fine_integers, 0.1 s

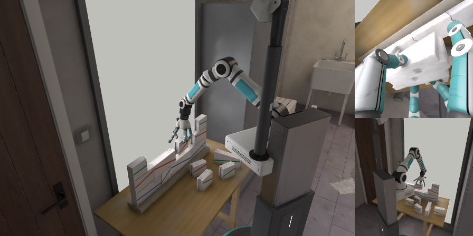R 552 288 254, -14 22 -97, -84 -54 0, 45, tips 0 -31 146, 89 -29 145, 17 25 145, -17 25 146, -100 -33 140. Base. Camera -742 904 1141, 81 -37 -45, -43 -90 -3
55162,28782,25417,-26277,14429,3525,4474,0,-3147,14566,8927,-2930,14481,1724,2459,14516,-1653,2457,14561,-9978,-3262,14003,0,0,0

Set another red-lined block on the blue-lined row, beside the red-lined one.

55954,29486,24793,-25690,15089,3596,2990,0,-320,13043,8995,-2940,14496,1191,288,13517,-1105,69,13462,-10053,-3281,13977,-19,12,0
